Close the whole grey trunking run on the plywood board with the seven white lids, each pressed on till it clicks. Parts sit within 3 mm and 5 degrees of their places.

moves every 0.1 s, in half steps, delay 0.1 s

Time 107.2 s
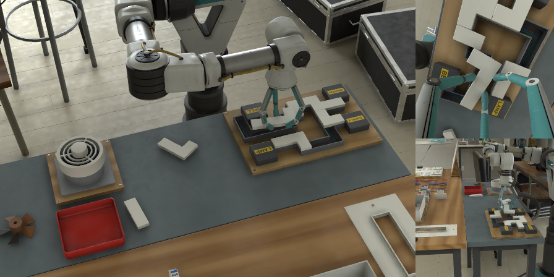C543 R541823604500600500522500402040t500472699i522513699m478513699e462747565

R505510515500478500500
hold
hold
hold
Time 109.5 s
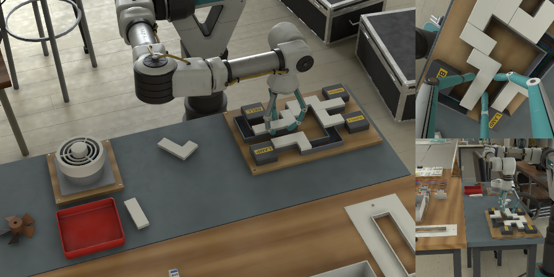C543 R542828605498600500532500405047t500468699i525515699m475514700e465750566

Rm497502500
R501490503
R501472503i501501501
R499464504499500493500t500505500i497498501m506497500
R496470505496500479500t500511500i491495501m511494500
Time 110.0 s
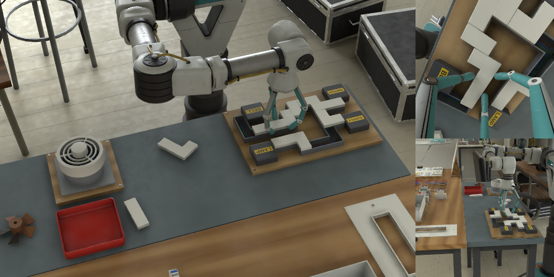C543 R542825605499600499532500405048t500469699i526515700m474515700e464748566

R491484507493500465500t500512500i490494500m511494500
R488492508492500456500t500512500i489493500m511494500
R487496510493500454500t500503499i495497498m505497498
R487498510493500454500t500513495i482490493m518489493
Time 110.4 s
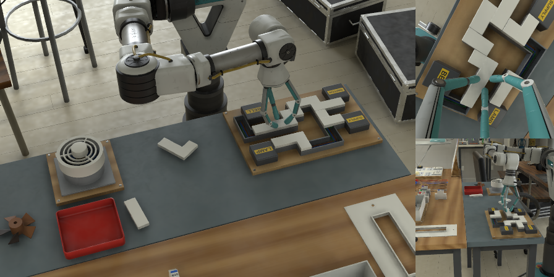C543 R542823606518598495531490405020t500483699i514508700m486508700e455748564

R489502511493500454500t500504500i497498500m502499500
R489506511493500454500t500508498i491494497m509494497
R492512510494500461500t500494503i505503503m495504503
R495516507t500500501i499500500m501500500
